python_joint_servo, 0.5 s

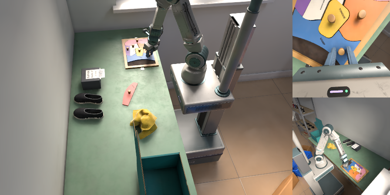R joints 30 22 -24 141 49 11 -44, 281 -282 831, 12 -16 -98, -81 -58 0, 29. Torso joints 474. Base. Camera 535 1014 1936, -12 -63 -77, -99 16 1
arm.servo_j([0.517, 0.377, -0.422, 2.465, 0.852, 0.191, -0.773])
arm.gripper.move(0.029)
torso.move(0.474)
base.move(0.000, 0.000, 0.000)

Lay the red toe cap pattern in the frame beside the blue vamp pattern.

arm.servo_j([0.167, 0.316, -0.687, 2.475, 0.652, 0.293, -0.481])
